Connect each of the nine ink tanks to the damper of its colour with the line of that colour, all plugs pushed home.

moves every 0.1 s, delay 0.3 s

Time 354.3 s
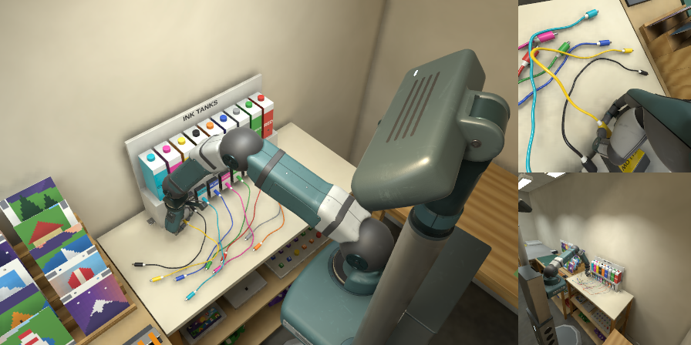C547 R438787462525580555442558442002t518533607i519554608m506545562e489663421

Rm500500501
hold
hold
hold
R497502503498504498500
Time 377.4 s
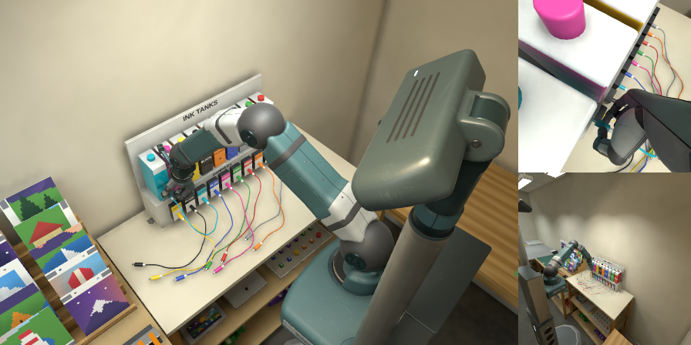C547 R428761465435573480559566547002t518534606i519557607m507545563e500645420

R498496502t502507497i502491496
R498496501t502508496i502490495
R499497501t502509495i502489494
Rt502510494i502488493
R500498500
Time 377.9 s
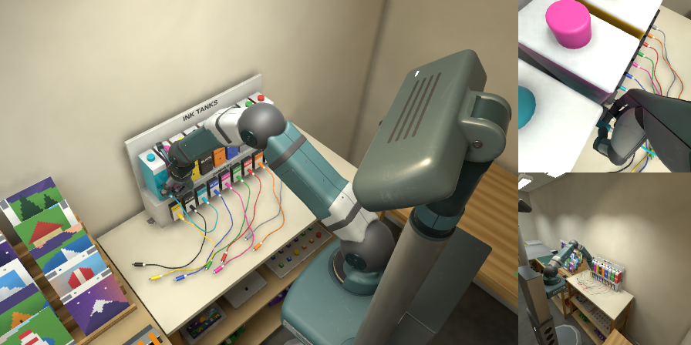C547 R427759466434573480559566547002t518534606i519557607m507545563e500645420

hold
Rt501510495
Rt501513493i503486491
R499500501t502521487i505479484m500500501
R499501501t503523484i506477481
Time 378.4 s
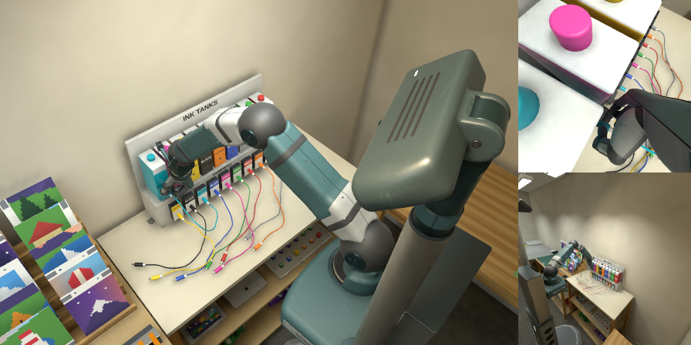C547 R427759466435573480559566547001t519535605i519557608m507545563e500644420

R498501500t503525484i506475481
R498502501m500500499
R498502502501502501500
R498501503501505503500t504524483i506475480
R497501503501506504500
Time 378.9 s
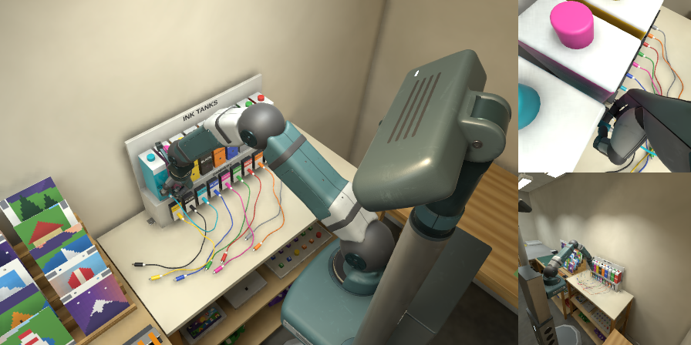C547 R427759466434573480559566547000t518536605i519556608m507545564e500645420

R496500503501506504500
R496499503501506504500
R496499504500505503500
R497499503500503502500
R498499503
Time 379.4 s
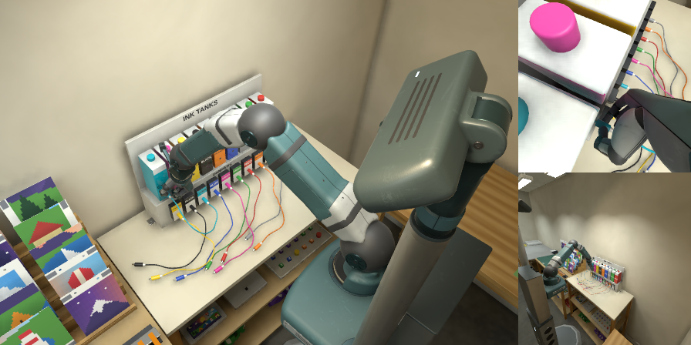C547 R426760467429569487559569543000t517536606i519556608m507545563e500645420

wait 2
R499500502t502513492i503486491
R500500501500500500500t500499500i500499500
R500500500t500498500i500502500
R500501500t500495501i499504500
R503502496501498501500t500496500i500504499
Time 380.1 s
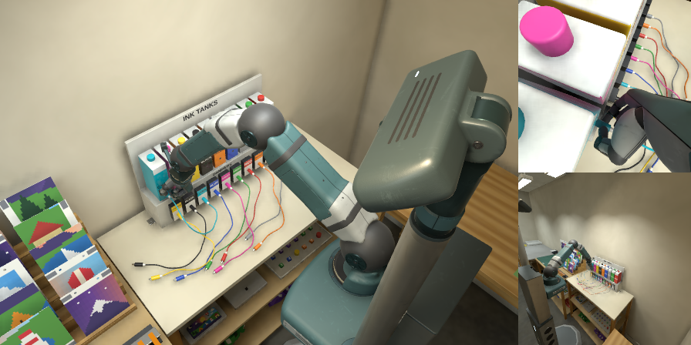C547 R425760467427567490559570541000t517536606i519556608m507545562e500644419

R508502493502497502500
R510501491503497502500
R509501492503497502500i499501500m500500501
R505501495t501501500i500501500m500499505
Ri500501500m500498507
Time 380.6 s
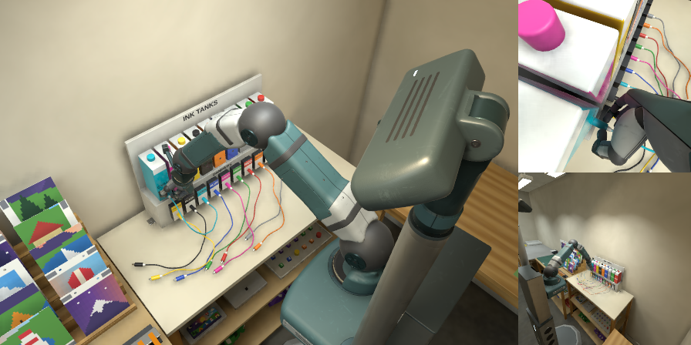C547 R427760466426567490557570543008t517531606i518561608m507545562e500643419

Rm500498508
Rm499500506
Rt500505500i500495500m499501505
hold
Ri500495500m500500502
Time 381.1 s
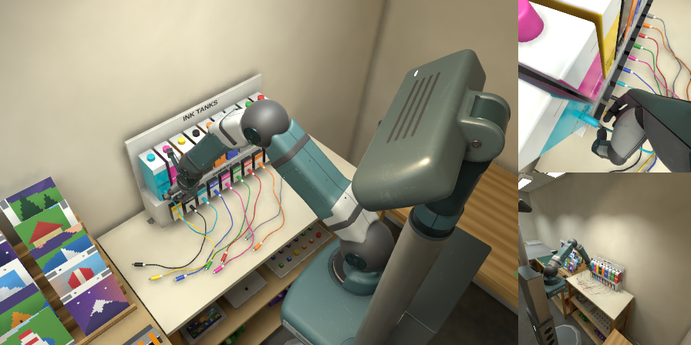C547 R429760463425565489554570547007t517531606i518563608m507543569e502641418

Ri501495500
Ri501495500
Rt500501500i501495500
Rt500497500i500495499
Rt500498500i500499499
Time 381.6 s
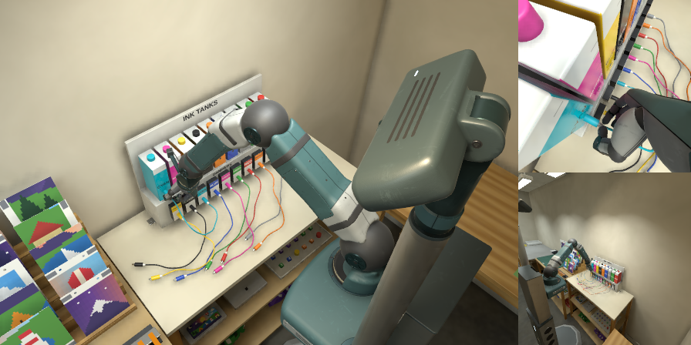C547 R429760463425566489554570547000t517536606i518557608m506543574e502641418

Rt500502499i500497498m500500499
Rt501505498i501496497m500500497
Ri501497498
Ri501497498m500500497
Ri500497499m500500497
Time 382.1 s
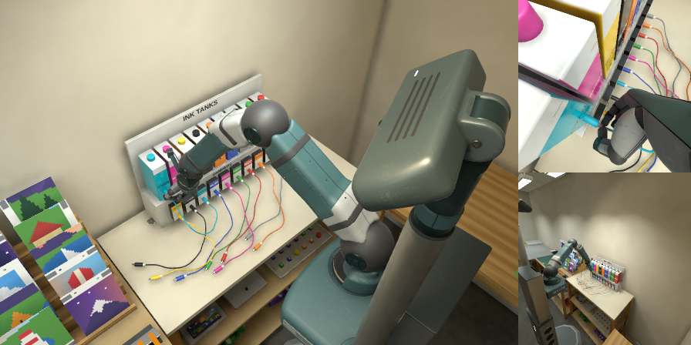C547 R429760463425566489554570547000t517535606i519553608m506543574e502641418

Rm500500497
Rm500500497
Ri501496498m500500497
R500500500
Rm500501499
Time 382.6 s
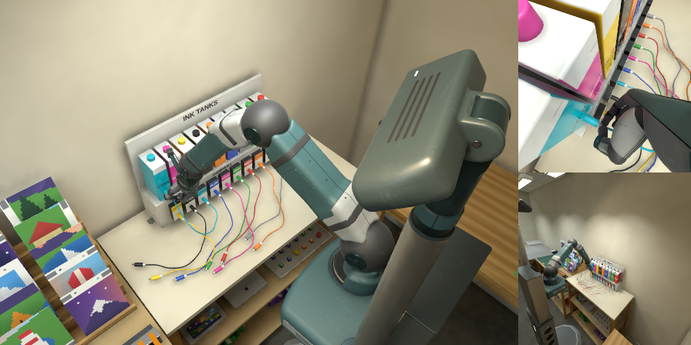C547 R429760463425566489554570547000t518536606i519552607m506543569e502641418

R499499501i500497499
R499498501m500500501
R498498503m500500502
R496499504t501505498i501496498
R495500505
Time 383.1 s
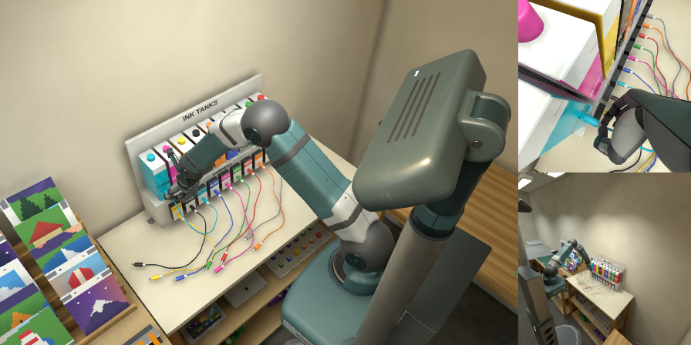C547 R429760463425566489554570547000t518536606i519552608m506544566e502641418

R494499506t501506498i501495497
R493498506i501494497
R492498507t502507497i501493496
R491498508t503507497
R489498509
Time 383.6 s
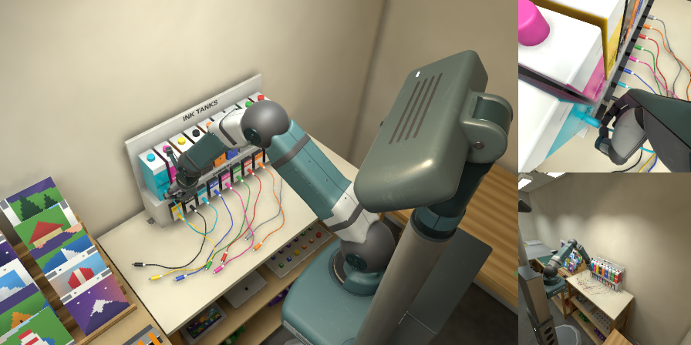C547 R428760464426566489555570546000t516537606i519553608m506544568e501642418

R489498510t503508496i502491495m500500499
hold
hold
R495499504t503507497i502492496
R500500499t502500500i500501498m500500502
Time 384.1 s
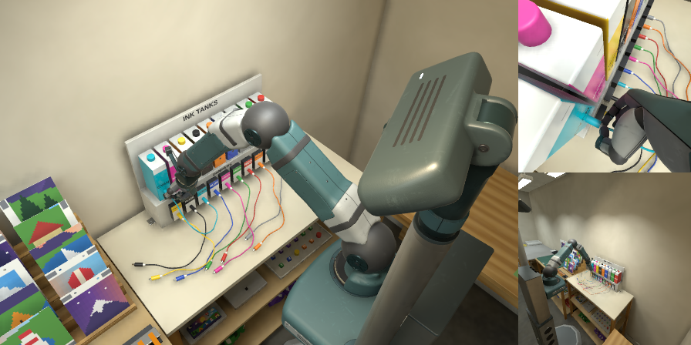C547 R428760464426566489555569546000t515537605i519553608m506544568e501642419

R500500498t502493501i499510500m500500505
Rt501490502i498514499m500500506
R500500499t501489503i498513501m500500505
R501499499t500494500i498507500
R507493500t500498499i499502500
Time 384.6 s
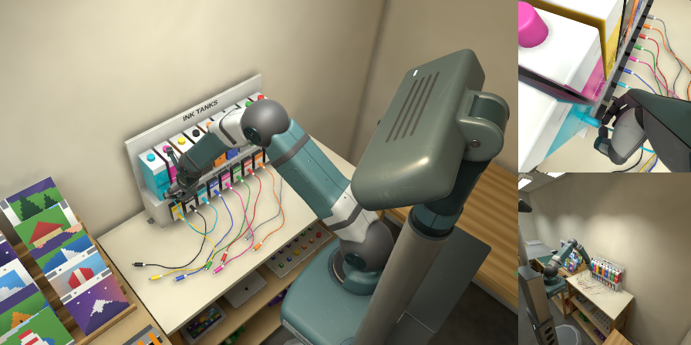C547 R429760464425565490554570547002t517534606i519558607m506544571e502641418

R513486500501500500500
R519481497503497501500
R523482493504494501500
R524489489506491501500
R522496486507488501500
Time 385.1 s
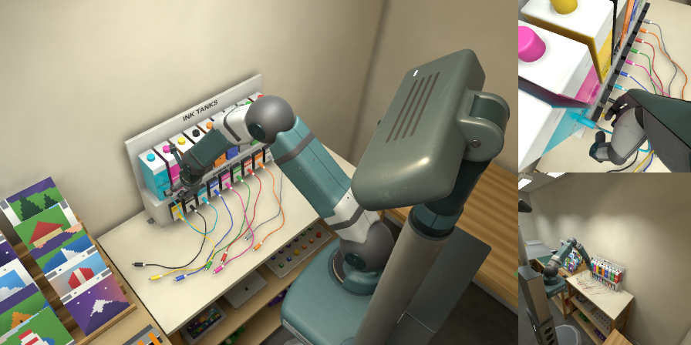C547 R432756464425565490554569548015t518526607i517567608m506544574e504638417

R519502485508486500500
R517506484509486500500
R516508483509486501500
R516510483509486500500
R515511484509486500500
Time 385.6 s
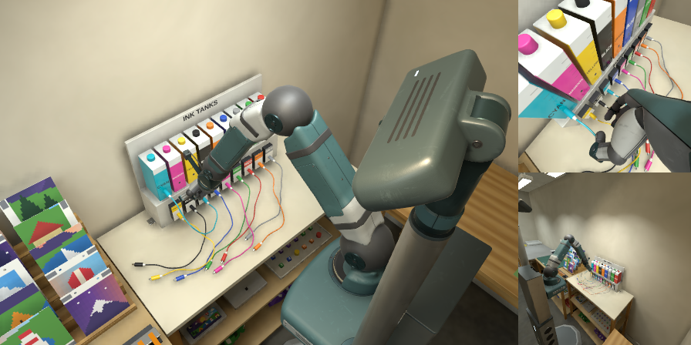C547 R444752457427566483541562567015t517526607i517567608m506544574e512629413

R514513483509486500500
R513514483510486500500
R513515483510486500500
R513516483510487500500
R512517483510487500500
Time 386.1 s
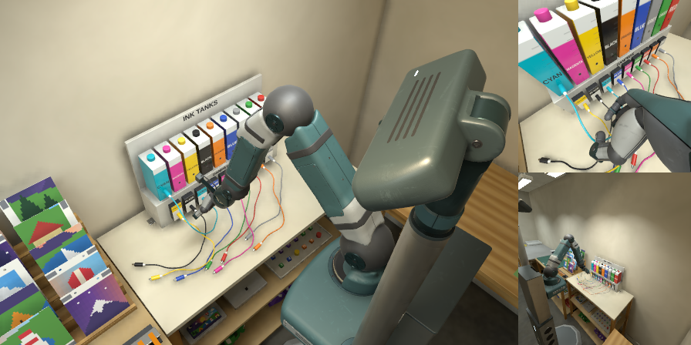C547 R453759447432570476520549585015t517526607i517567608m506544574e512628412

R512518483510487499500
R512518483510487499500
R512519483511487499500
R511520484511487499500
R511522484511488499500
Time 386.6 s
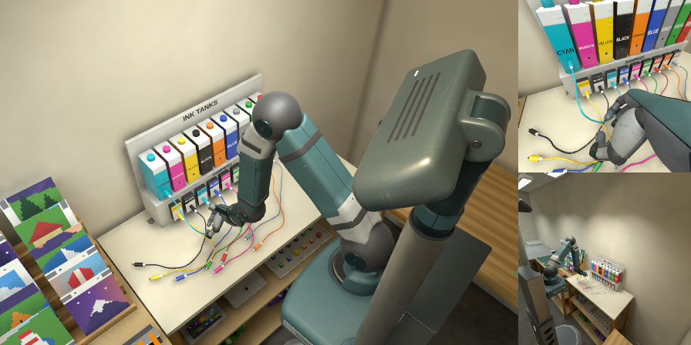C547 R460768438440576474498531595015t517526607i517567608m506544574e507634415

R511523484511488499500
R510524484510489499500
R509525485510490499500
R508523489508492500500
R506521492506494500500
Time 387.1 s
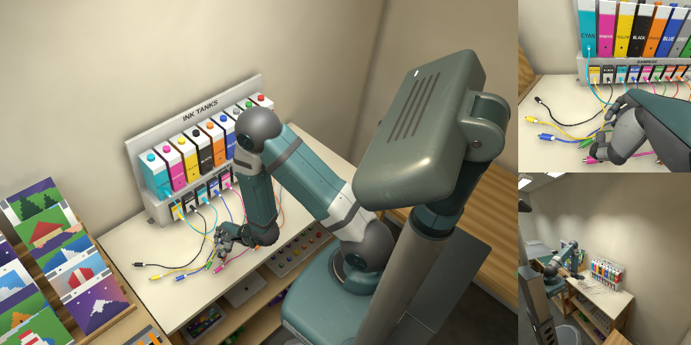C547 R467780429448582477475511596015t517526607i517567608m506544574e498646419

R503516495503496500500
R501511497
R500506499500500500500
hold
hold
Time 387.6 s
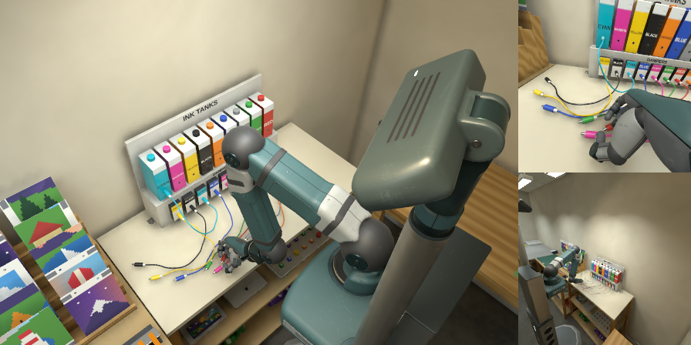C547 R470791425451585481463500593015t517526607i517567608m506544574e490663422

hold
R499506498500499500500
R497512497
R495514497500498500500
R495513496500498500500
R496509497
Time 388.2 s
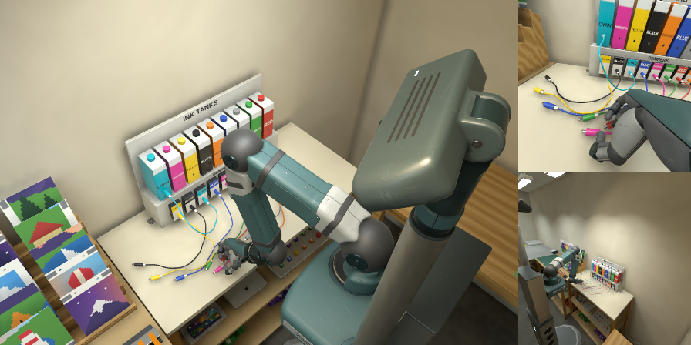C547 R470793424451585480463500593015t517526607i517567608m506544574e489665422

R498509497500499499500m500499500
R497509497
hold
hold
R497508494
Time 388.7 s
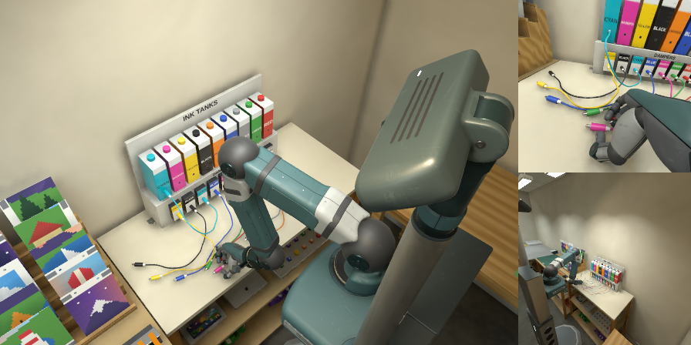C547 R468797424451585481460498592015t517526607i517567608m506544574e487670422

Rm501501502
hold
R495507493496500500500m501502502
R494505492m501502503
R492503491496499500500m501502503
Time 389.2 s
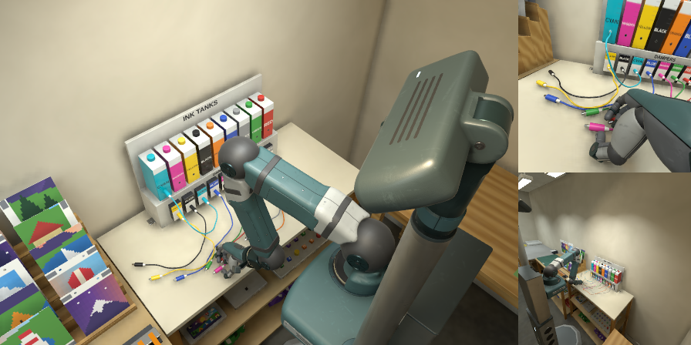C547 R468797424452586481460497591014t517526607i517567608m506542573e487670422

R491501490
R490500489497498500500
R490498489498497500500
R489497489499497501500
R488496489499497501500m499499499
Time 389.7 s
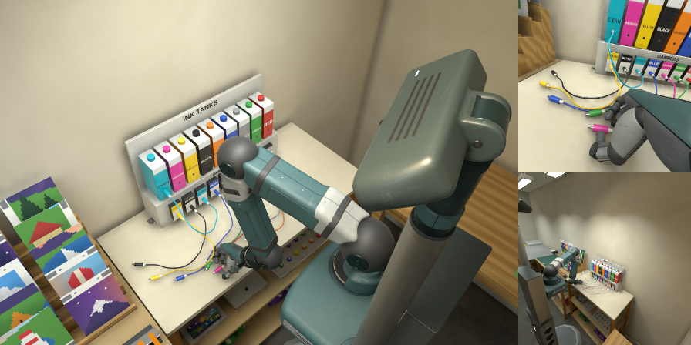C547 R467797423452585479459499591015t517526607i517567608m507544576e487669421

R486496489500496500500m499499498
R485497489500495500500
R486498489500496500500
R489498491500497500500
R493499494500498500500
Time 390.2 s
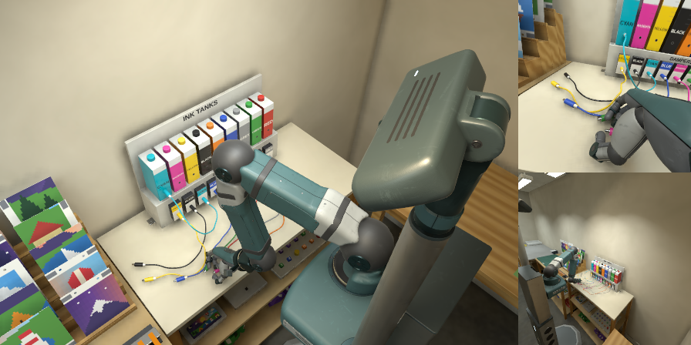C547 R461795417453585475453500588015t517526607i517567608m506544575e484667415

R496501497
R498504499
R500505499500500500500
R500505500
R501504500
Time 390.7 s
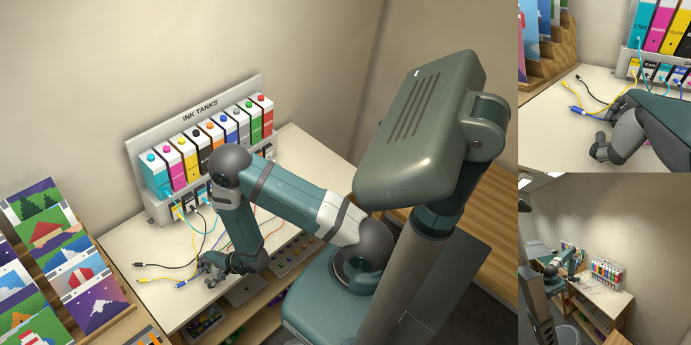C547 R456795413455585473448500586014t517526607i517567608m506543574e483665411

R503503502
R505502503500501500500
R507501505500502500500
R508501506500503500500
R509501507499503500500m501500501
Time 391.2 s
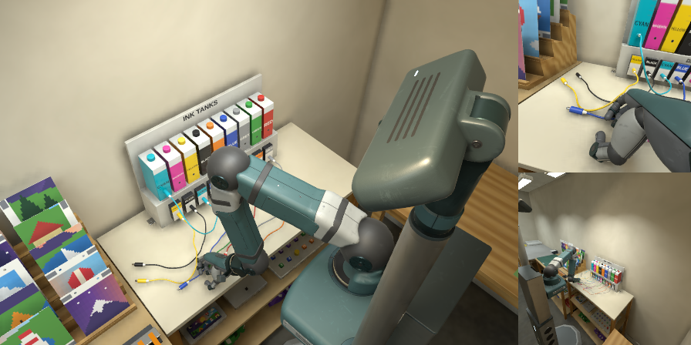C547 R456797414455585473449500586014t517526607i518567608m506543574e482668411

R511501507499504500500
R511501507500504500500
R511501508500504500500
R511501508499504500500i499500500m500501500
R511501508499504500500
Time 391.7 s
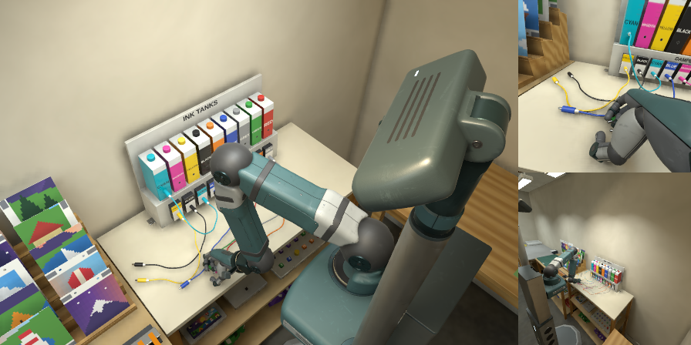C547 R460797417453585475453500588014t517526607i518567607m506543574e484668415

R510501507500503500500
R509501506500503500500
R507501505
R505501503
R501503501m499500500
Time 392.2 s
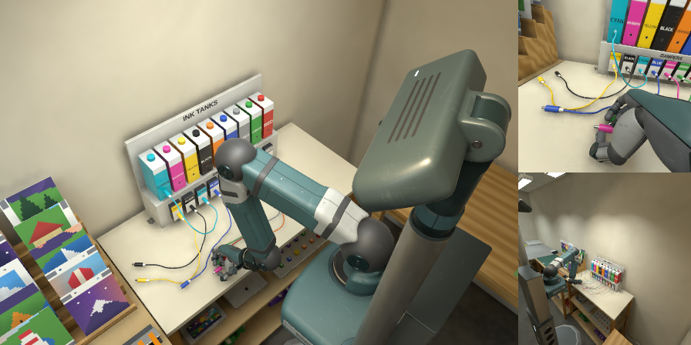C547 R466797421452585478459499591014t517526607i517567607m507544574e486669420

R498506499i500500501
R498507498
R499508498
Rm500500501
Ri499501501
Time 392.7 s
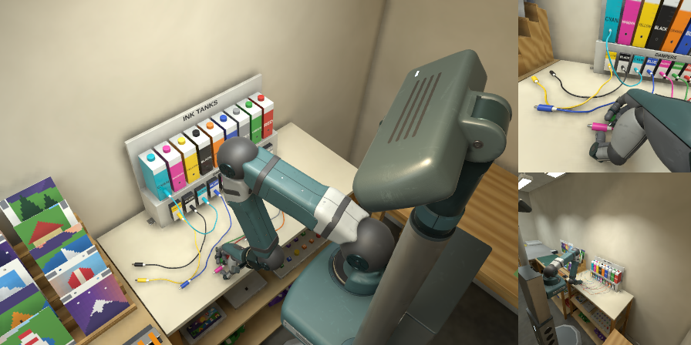C547 R468797423451585480460499592014t517526607i517567607m506544574e487670422

R498507496
Ri499502501m501500503
hold
R499506496i499503500
R500504497497501500500i499503500m501501503
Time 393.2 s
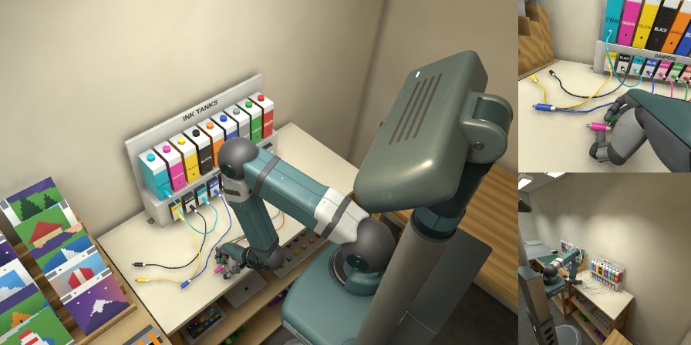C547 R468798424451585481460498592013t517526607i518566608m505543573e487671422

R501502497i499502500m500501503
R501501498498502500500i499501500m500501504
R503499500498502501500
R505497502498503501500i499500500
R507496505499503500500i499499500m500501501
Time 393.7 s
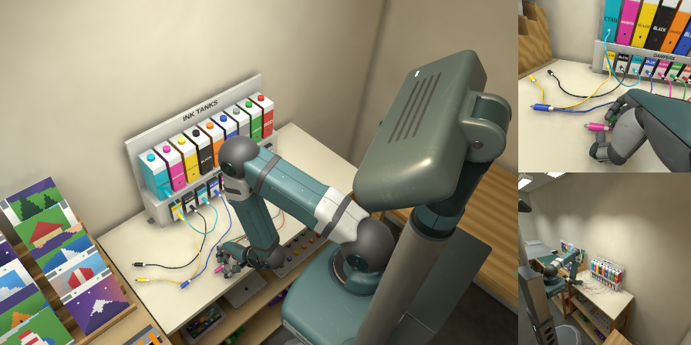C547 R469797424452585481461498592015t517526607i517568608m507543574e487670422

R509496506500503500500i500499500m500500499
R511497508500504500500i500498500m500500498
R512497509500505500500
R511498509500504500500i500499499
R509499507500504500500m500500499
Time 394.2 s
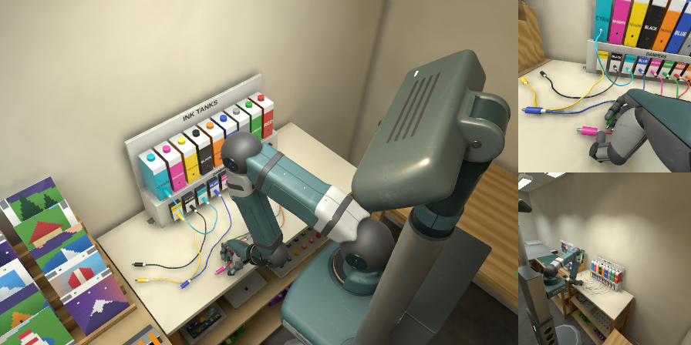C547 R472796426451585482465500594015t517526606i517568608m506544577e489669425

R506500504
R502502502
R500504501
R500506500
R501506500i500500501
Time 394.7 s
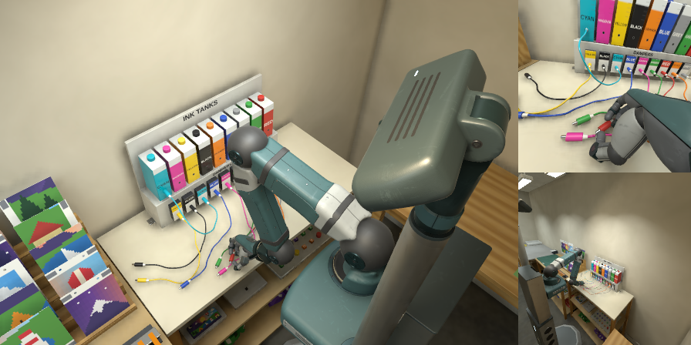C547 R477795430449585485472500596014t517526606i517567607m506544575e493668429

R501506499
R498506498i499502503
R496506496499499500500i499503504
R495505494499498500500
R492503493500497500500i499502503
